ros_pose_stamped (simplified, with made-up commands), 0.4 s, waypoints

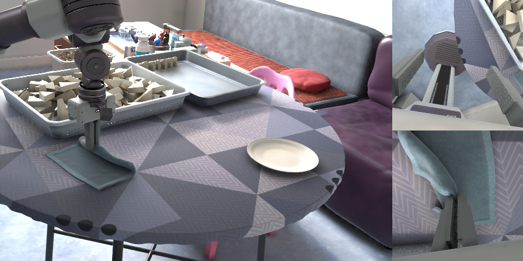R 244 -458 797, 0 0 -100, -87 48 0, 4. L 377 -13 1018, 0 0 -100, 0 -100 0, 104. Camera -692 -863 1347, 89 14 -43, 20 -98 10
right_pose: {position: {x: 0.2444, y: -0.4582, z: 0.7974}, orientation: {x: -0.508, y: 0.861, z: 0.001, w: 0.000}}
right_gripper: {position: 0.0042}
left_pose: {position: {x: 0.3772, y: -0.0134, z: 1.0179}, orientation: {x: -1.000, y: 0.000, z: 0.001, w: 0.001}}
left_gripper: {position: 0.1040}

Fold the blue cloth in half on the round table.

right_pose: {position: {x: 0.2208, y: -0.4468, z: 0.7700}, orientation: {x: -0.510, y: 0.860, z: 0.000, w: 0.000}}
right_gripper: {position: 0.0032}
left_pose: {position: {x: 0.3774, y: -0.0136, z: 1.0176}, orientation: {x: -1.000, y: 0.000, z: 0.000, w: 0.001}}
